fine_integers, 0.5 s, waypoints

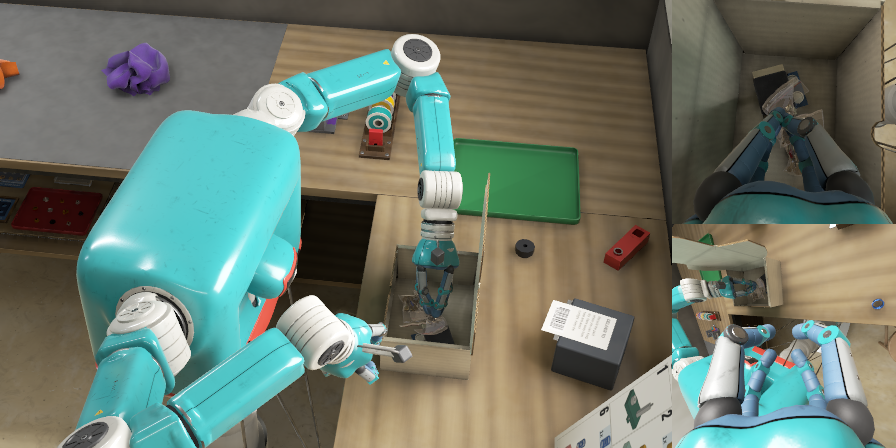R 337 -205 314, 13 57 -81, -67 -55 -49, 30, tips 0 -22 123, 22 0 123, 0 21 123, -22 0 123. L 383 135 52, 11 -60 -79, -59 -68 44, 1, tips 0 0 123, 7 0 128, 0 -14 127, -8 0 124. Base. Camera 570 -1098 1454, -21 69 -69, 96 27 -1
33663,-20537,31399,-23323,9721,1346,2952,0,-2177,12318,2162,0,12317,0,2115,12316,-2165,0,12318,38306,13508,5193,24209,-7394,3966,97,0,49,12299,688,0,12796,0,-1387,12704,-802,0,12445,0,0,0

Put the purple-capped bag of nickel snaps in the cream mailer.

33643,-20520,31386,-23327,9721,1356,2938,0,-2163,12349,2216,0,12317,0,2121,12317,-2219,0,12319,38634,13186,4156,24234,-7280,4119,0,0,-1116,11550,-1982,0,11216,0,1310,11104,1158,0,11227,14,0,5
